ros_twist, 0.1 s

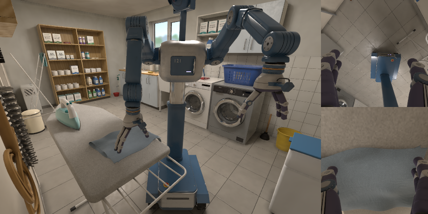R 576 -262 916, -3 -5 -100, 72 -69 1, 126, tips 0 -81 143, 12 81 144, -12 81 144. L 659 225 1089, 0 0 -100, 0 -100 0, 126, tips 0 75 145, 12 -74 147, -12 -74 147. Camera 1152 -136 1296, -94 -1 -34, -1 100 0

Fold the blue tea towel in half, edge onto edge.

right_twist: {linear: {x: 0.008, y: 0.006, z: -0.063}, angular: {x: 0.00, y: 0.00, z: 0.00}}
right_gripper: {position: 0.126}
right_thumb: {thumb_x: 0.000, thumb_y: 0.000, thumb_z: 0.000}
right_index: {index_x: 0.000, index_y: 0.000, index_z: 0.000}
right_middle: {middle_x: 0.000, middle_y: 0.000, middle_z: 0.000}
left_twist: {linear: {x: 0.000, y: 0.000, z: 0.000}, angular: {x: 0.00, y: 0.00, z: 0.00}}
left_gripper: {position: 0.126}
left_thumb: {thumb_x: 0.000, thumb_y: 0.000, thumb_z: 0.000}
left_index: {index_x: 0.000, index_y: 0.000, index_z: 0.000}
left_middle: {middle_x: 0.000, middle_y: 0.000, middle_z: 0.000}
